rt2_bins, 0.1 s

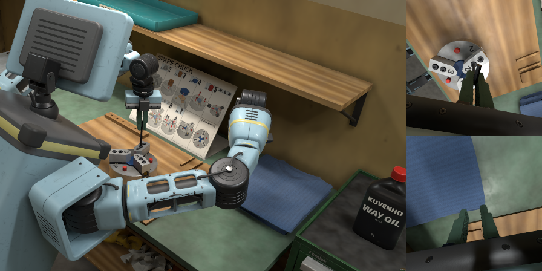R 600 -322 162, 0 -1 -100, -100 -1 0, 22. L 480 8 186, 0 0 -100, 82 -58 0, 6. Base. Camera -377 -901 893, 69 52 -50, 65 -75 11

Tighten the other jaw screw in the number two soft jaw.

0 128 128 128 128 128 128 204 128 127 128 128 128 85 255 128 128 128
